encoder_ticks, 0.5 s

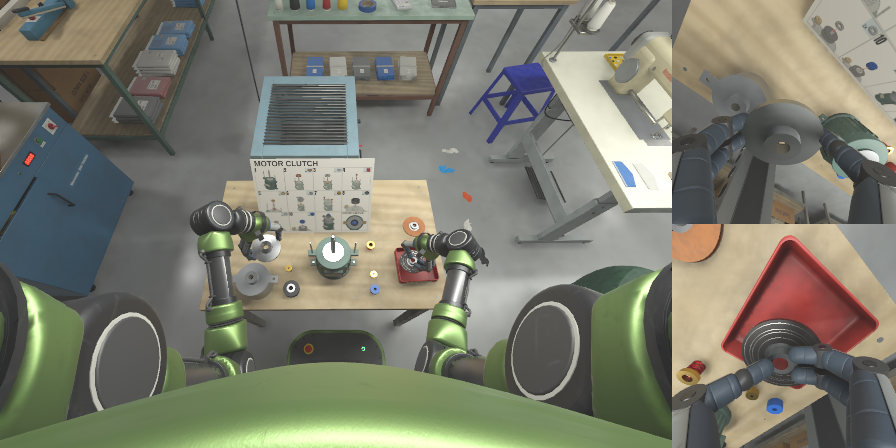R joints 24 -7 90 43 -77 106, 414 -276 798, -8 13 -99, -70 -71 -4, 15, tips 0 -19 129, 12 13 129, -12 14 130. L joints 12 -9 117 38 -92 122, 416 219 937, -7 -5 -100, 59 -81 0, 74, tips 0 46 145, 12 -44 147, -12 -47 147. Torso joints 729. Base. Head 0 63. Camera 96 0 1714, 45 0 -89, 0 -100 0
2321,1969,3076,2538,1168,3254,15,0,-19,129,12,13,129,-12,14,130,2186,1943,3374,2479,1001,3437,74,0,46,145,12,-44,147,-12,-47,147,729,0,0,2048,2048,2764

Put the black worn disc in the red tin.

2390,1970,3046,2602,1159,3165,0,0,-3,119,12,4,124,-12,2,124,2186,1944,3376,2479,999,3439,59,0,19,141,12,-25,145,-12,-24,145,729,0,0,2048,2048,2764
